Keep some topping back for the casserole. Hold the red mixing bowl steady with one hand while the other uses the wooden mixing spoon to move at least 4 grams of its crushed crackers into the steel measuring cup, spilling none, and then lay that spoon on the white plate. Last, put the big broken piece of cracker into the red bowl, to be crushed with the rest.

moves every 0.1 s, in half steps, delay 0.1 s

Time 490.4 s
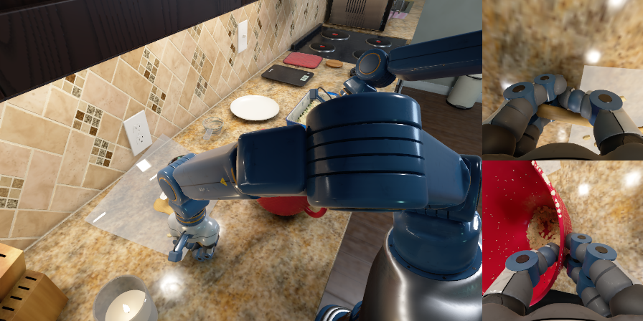C542 R543609396449586494555538574001t500487616i515511620m485511620e619536345 L470639336500600500403500525000t500507607i516495610m484495610e521540298

Lt500491493i499508493m501509493
hold
Lm501508494
Li499507494m501507494
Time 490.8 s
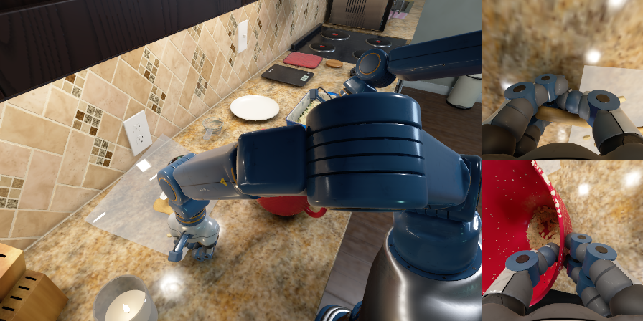C542 R543609396449586494555538574001t500487616i515511620m485511620e619536345 L470639336500600500403500525000t500504605i516497609m484497609e521540298

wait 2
Lt500504503i499497502m502497502
hold
Lm502497502
L500500500500492500500t500507502i498494501m502494501
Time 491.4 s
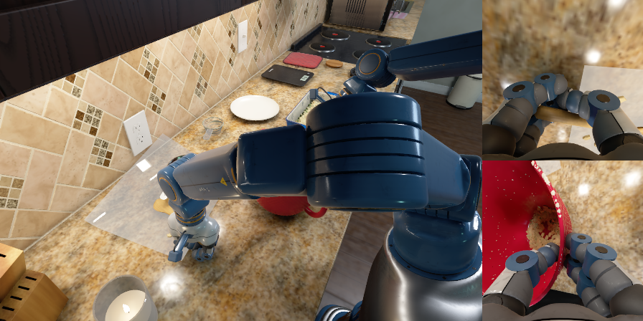C542 R543609396449586494555538574001t500487616i515511620m485511620e619536345 L470639336500600500403500525000t500506607i517495610m483496610e521540298

L501500502500484500500t500514502i498489502m502487501
L500500503500474500500t500517501i499483500m501481499
L501500504500466500500t500516500i500483499m500484500
L501500504500464500500t500512499m500488500
